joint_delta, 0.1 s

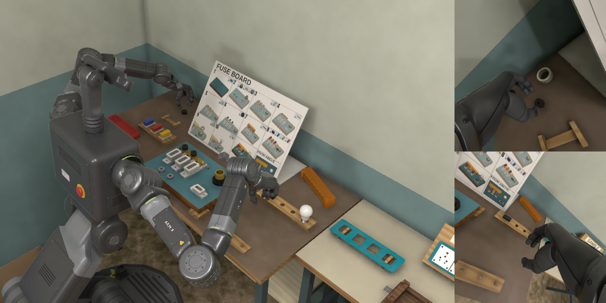R joints 143 105 -115 130 78 -80 26, 359 -417 171, 0 0 -100, 100 -1 0, 31, tips 15 24 124, 23 69 125, 6 70 125, -10 40 66, -22 39 60. L joints 110 49 -123 80 79 -39 42, 636 338 52, 0 0 -100, -100 -1 0, 35, tips 15 -22 124, 24 -72 125, 7 -72 125, -10 -40 66, -21 -39 59. Torso joints 224. Base. Camera -507 -1193 1272, 53 58 -62, 74 -67 1

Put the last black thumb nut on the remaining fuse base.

R499497499501499501502501t500500500m500501500r500500500l500500500 L502501500503499498502501t500500500r500500500l500500499 B500500500
